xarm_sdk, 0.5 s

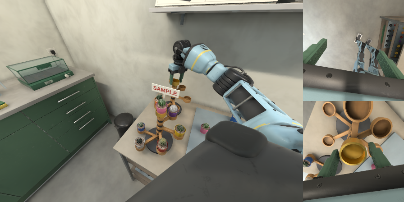R 576 -505 253, 0 0 -100, -17 -99 0, 63. L 334 396 420, 0 0 -100, 26 -97 0, 110. Base. Head -32 40. Camera 150 -45 590, 65 -41 -64, -53 -85 0
right.set_servo_cartesian([576.1, -504.7, 253.0, 180.0, -0.1, -9.7])
right.set_gripper_position(490)
left.set_servo_cartesian([334.3, 396.0, 420.2, 179.9, -0.1, 15.0])
left.set_gripper_position(850)
base.move(0.0, 0.0, 0.0)
head.move(-32.1, 40.0)

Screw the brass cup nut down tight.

right.set_servo_cartesian([576.2, -504.5, 253.6, 179.6, -0.2, 52.3])
left.set_servo_cartesian([334.2, 396.0, 420.3, 179.9, -0.1, 15.0])
base.move(0.1, 0.0, 0.0)
